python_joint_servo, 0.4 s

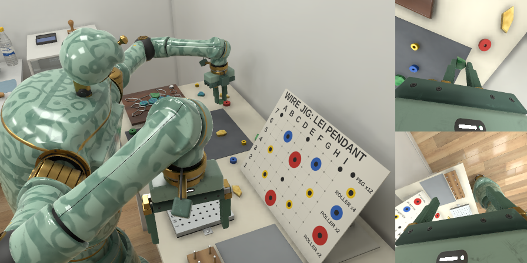R joints 167 68 -117 101 -129 156 -137, 419 -399 314, 0 1 -100, -97 -26 0, 110. L joints 97 81 -79 100 125 -112 -3, 481 478 66, 2 1 -100, 85 52 2, 24. Torso joints 191. Base. Camera 473 -843 812, -6 83 -56, 100 3 -5
right.servo_j([2.919, 1.188, -2.042, 1.764, -2.245, 2.719, -2.399])
right.gripper.move(0.110)
left.servo_j([1.693, 1.408, -1.375, 1.751, 2.179, -1.955, -0.046])
left.gripper.move(0.024)
torso.move(0.191)
base.move(0.000, 0.000, 0.000)

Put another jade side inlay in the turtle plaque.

left.servo_j([1.643, 1.730, -1.372, 2.058, 2.198, -1.873, 0.711])
left.gripper.move(0.015)
